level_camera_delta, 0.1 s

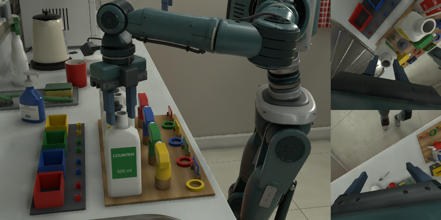R 6 251 1557, 0 100 0, -14 0 -99, 110. L -95 371 863, 0 100 0, 75 0 66, 42. Base. Camera 569, 0 38 92, 100 0 0

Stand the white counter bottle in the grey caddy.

R500500500 L500505500500500500500
